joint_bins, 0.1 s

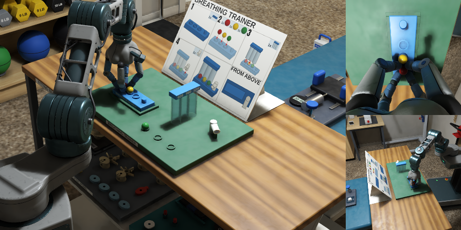R joints -19 -27 43 71 0 65 -98, 556 394 65, 0 0 -100, -80 60 0, 19, tips 0 -19 157, 19 0 157, 0 19 157, -19 0 157. Torso joints 534. Camera -203 -1054 1035, 46 69 -56, 84 -54 2

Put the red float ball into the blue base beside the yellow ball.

128 128 128 128 128 128 128 34 128 127 128 129 128 128 128 131 128 126 128 128 128
